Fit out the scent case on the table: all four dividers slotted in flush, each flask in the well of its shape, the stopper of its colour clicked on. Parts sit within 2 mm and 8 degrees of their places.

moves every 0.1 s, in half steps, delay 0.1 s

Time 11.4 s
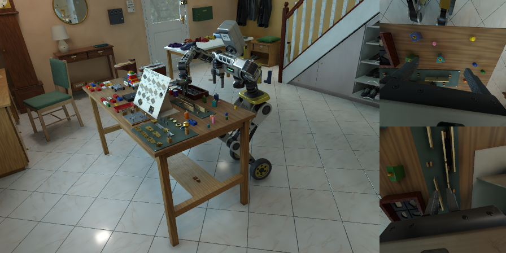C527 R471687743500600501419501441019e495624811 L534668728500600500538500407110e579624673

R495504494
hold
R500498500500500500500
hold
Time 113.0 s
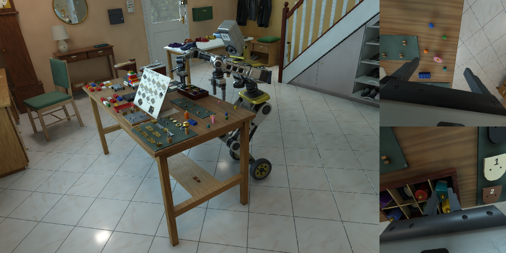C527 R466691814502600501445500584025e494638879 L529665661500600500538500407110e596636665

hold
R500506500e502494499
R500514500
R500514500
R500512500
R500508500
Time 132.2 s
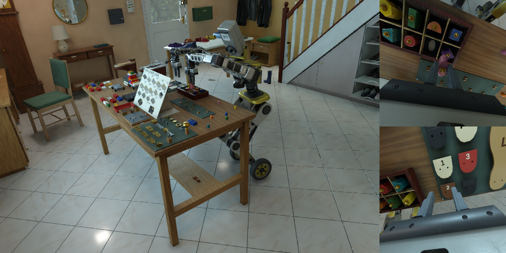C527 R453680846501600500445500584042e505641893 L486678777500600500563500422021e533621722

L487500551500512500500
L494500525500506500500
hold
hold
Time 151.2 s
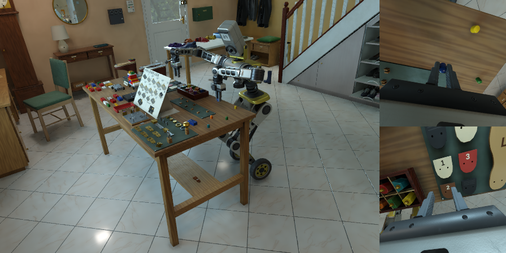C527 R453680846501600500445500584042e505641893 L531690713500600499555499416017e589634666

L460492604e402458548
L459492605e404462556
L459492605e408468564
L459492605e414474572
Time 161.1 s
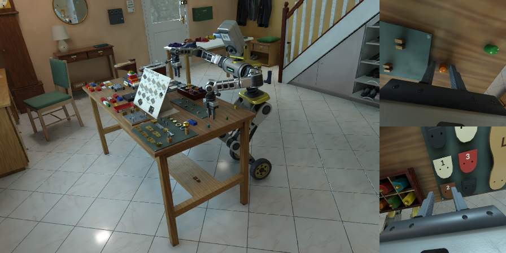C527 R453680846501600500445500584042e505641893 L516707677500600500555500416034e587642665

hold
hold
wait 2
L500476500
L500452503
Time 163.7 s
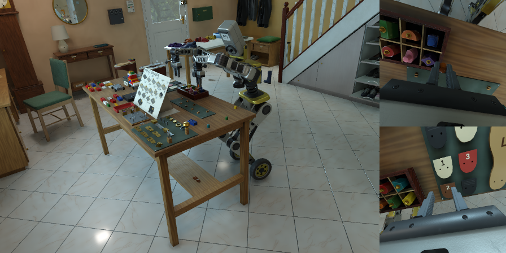C527 R453680846501600500445500584042e505640893 L499681773500600499555499417017e538619711

L483490603e476504594
L482498596e480510590
L487514567
L493526536
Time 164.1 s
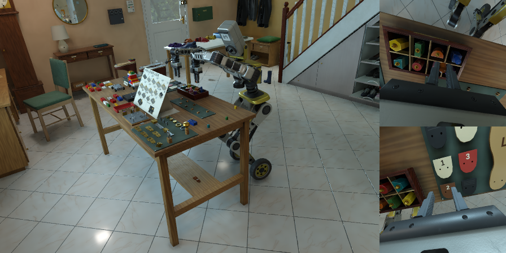C527 R453680846501600500445500584042e505641893 L495680795500600499555499416017e532620731

L497520512
hold
hold
hold
hold
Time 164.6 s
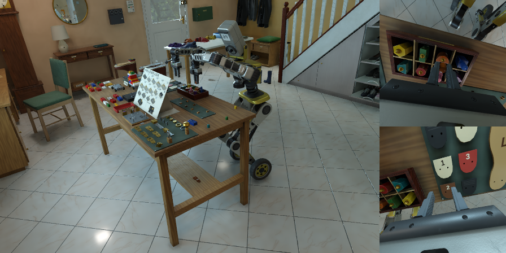C527 R453680846501600500445500584042e505641893 L495683797500600500555500416017e531622735

L500516500
L503532500
L503534500
L500526500
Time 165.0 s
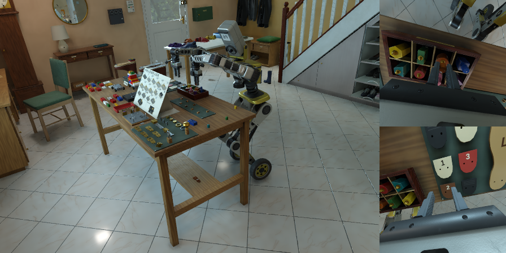C527 R453680846501600500445500584042e505641893 L495688797500600500555500417017e530623735

L500522500
L500520500
L500512500
hold
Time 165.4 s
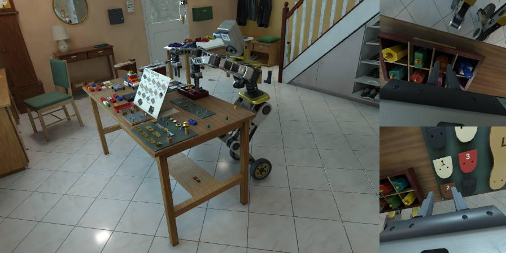C527 R453680846501600500445500584042e505641893 L495692797500600500555500417017e529625735

hold
L502514499
L503522497
L503528497
L503534497
hold
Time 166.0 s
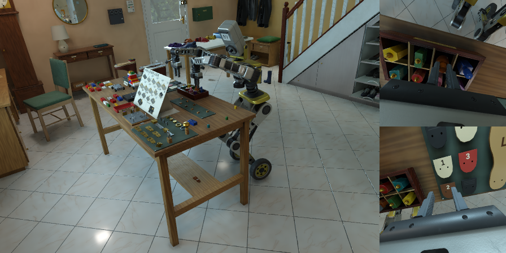C527 R453680846501600500445500584042e505641893 L495692797499600501555501417017e529625734

L503530497
L502516499
L500504500
L500494500
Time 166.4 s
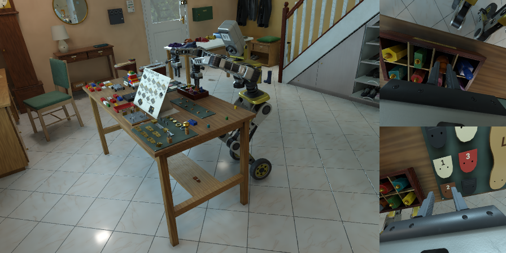C527 R453680846501600500445500584042e505641893 L495692797499600500555501417017e529626734

L500488500
hold
L500496500
hold
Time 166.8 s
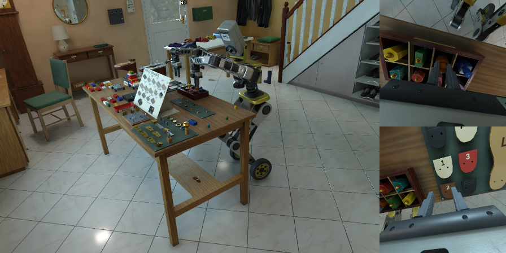C527 R453680846501600500445500584042e505641893 L495691797500600500555500416017e529625735

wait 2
L500508500
L500516500
hold
L500506500
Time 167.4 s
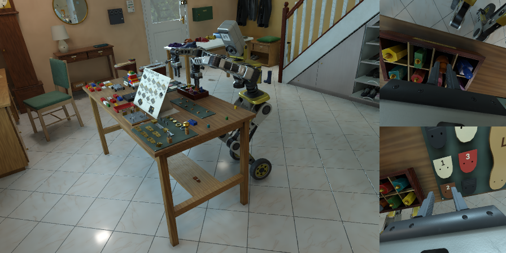C527 R453680846501600500445500584042e505641893 L495692797500600500555500417017e529626735

hold
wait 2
L500506500502500499517
hold
hold
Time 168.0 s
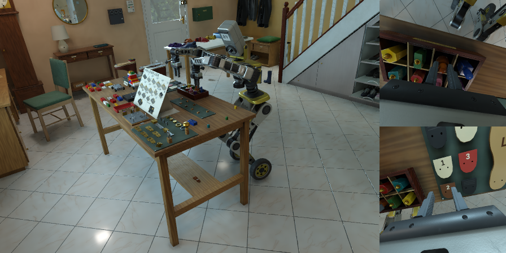C527 R453680846501600500445500584042e505641893 L495693797500600500555500417034e529626735

hold
hold
hold
R481500492 L500478500
R458500483 L502456496
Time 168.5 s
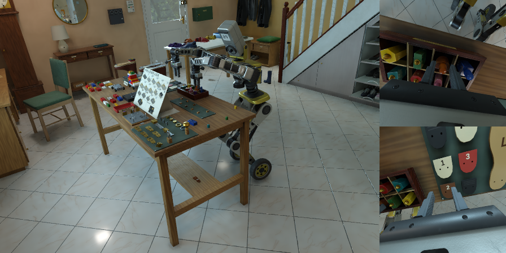C527 R453680846501600500445500584042e505641893 L495693797500600500555500417034e529626734

R436500475 L509448470502496499500e517466471
R425500470 L520454442503494497500
R436500472 L527478419504492499500
R455502479 L533500407506490498500
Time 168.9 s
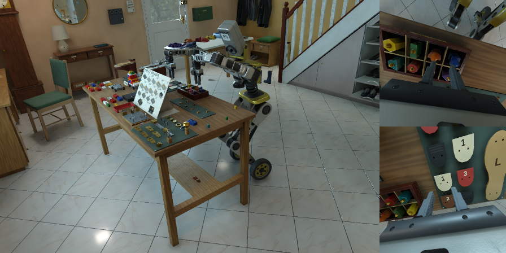C527 R439680841501600500445501584042e497637883 L498682789501600502557501418034e532620728

R477500490 L535510403506488495500
R492500496 L535512403506488495500
R498500501 L535512403503488495500e550504409
L534510401503488495500e556506414
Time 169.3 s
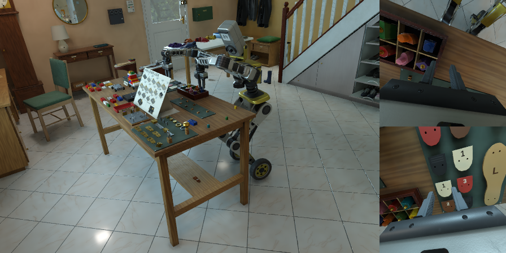C527 R434680839501600500445501584042e494637877 L505684771502600507564504423034e540621705

L535510403505488496500e560512416
L535512403505490496500e566518419
L535512403503490495500e569522426
L534510401505488493500e574526433
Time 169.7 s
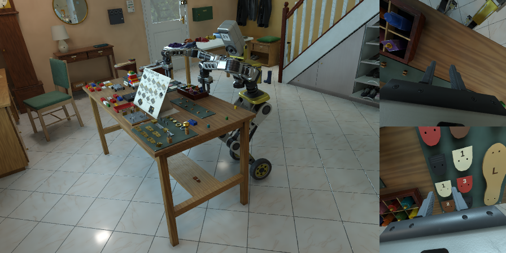C527 R434680839501600500445500584042e494637878 L512687749504599511570505429034e554623687

L534510401505488493500
L536510402503490495500
L535512403503490495500
L535512403503488495500
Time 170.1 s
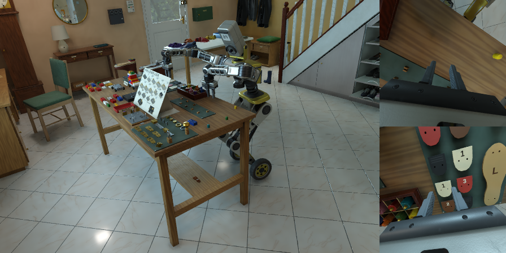C527 R434680839501600500445500584042e494637878 L520689728507599515576504435034e571630673

L534512401503488495500e579530470
L534510401503490495500e575526478
L535510403503490495500
L535510403503488495500
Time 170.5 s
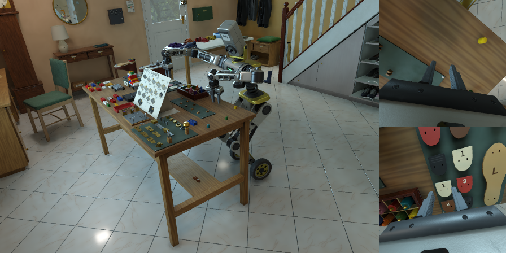C527 R434680839501600500445500584042e494637878 L529691704509598520582504443034e588637666

L535510403503488495500
L534510401502490493500
L533510404504490492500
L531510408503490495500
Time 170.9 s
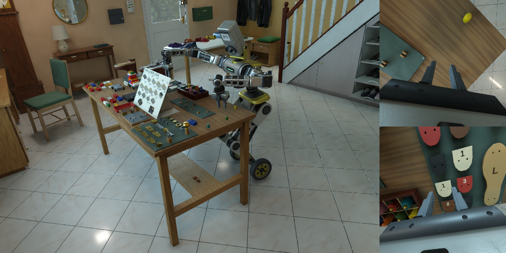C527 R434680839501600500445500584042e494637878 L536694683512596524587502450034e601644664

L525508429502492496500e518506501
L517506451500494497500
L508502475
hold
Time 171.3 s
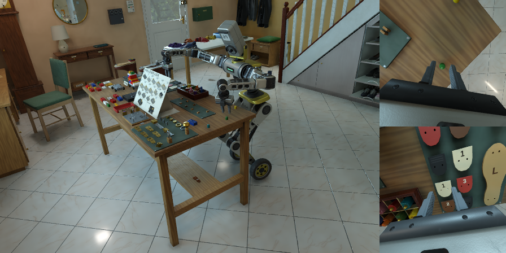C527 R434680839501600500445500584042e494637878 L541695670513596527589501455034e606647664

hold
hold
hold
L498514501
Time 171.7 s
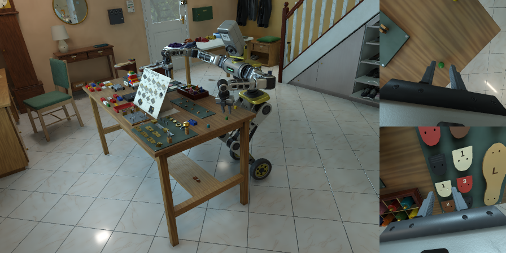C527 R434680839501600500445500584042e494637878 L542695669513596526589500455034e606647664

L497530500
L500542500502500499500
L500542500
L500534500
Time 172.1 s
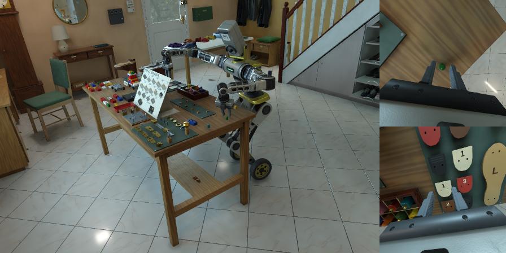C527 R434680839501600500445500584042e494637878 L541702669514595527589500455034e606648664

L500524500
L500512500
L500504500
hold
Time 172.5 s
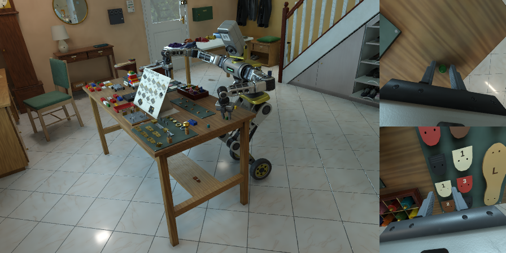C527 R434680839501600500445500584042e494637878 L541706669513595527589500455034e605649664

hold
L500500500499500498466
hold
L500500500500500500500
hold
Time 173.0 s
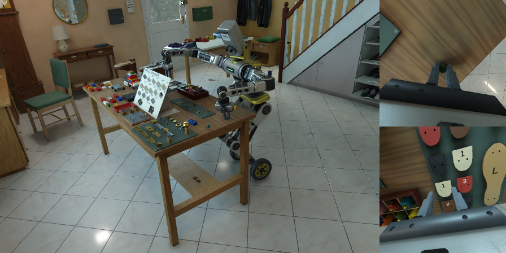C527 R434680839501600500445500584042e494637878 L541706669514595526589499455017e605649664

hold
hold
L500476500
L498450504
L490434523500496500500
